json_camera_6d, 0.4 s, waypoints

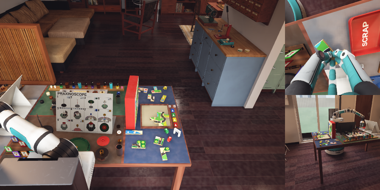R -1011 315 1258, -2 80 60, -39 -56 73, 7, tips 0 -10 147, 11 -4 147, 7 10 147, -7 9 147, -10 -3 147. Base. Camera 1880, 2 -80 -60
{"arm": {"position": [-1.011, 0.315, 1.258], "rotation": [-0.919, 0.221, -0.326, -0.393, -0.560, 0.729], "gripper": 0.007, "thumb": [0.000, -0.010, 0.147], "index": [0.011, -0.004, 0.147], "middle": [0.007, 0.010, 0.147], "ring": [-0.007, 0.009, 0.147], "little": [-0.010, -0.003, 0.147]}, "base": [0.000, 0.000, 0.000]}

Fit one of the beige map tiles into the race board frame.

{"arm": {"position": [-0.989, 0.251, 1.213], "rotation": [-0.921, 0.219, -0.323, -0.389, -0.560, 0.731], "gripper": 0.000, "thumb": [0.000, 0.004, 0.139], "index": [-0.006, 0.003, 0.135], "middle": [-0.004, -0.006, 0.135], "ring": [0.005, -0.007, 0.135], "little": [0.008, 0.002, 0.135]}, "base": [0.000, 0.000, 0.000]}
